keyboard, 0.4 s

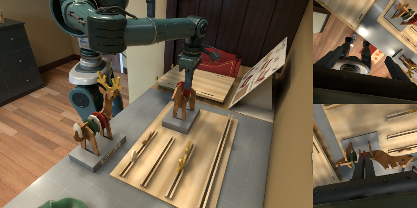R 125 357 661, 0 100 0, -45 0 -89, 5. L -17 169 898, 0 100 0, -8 0 -100, 110. Base. Camera 543, 1 56 83, 100 -2 0

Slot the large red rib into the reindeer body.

R> f24 x4
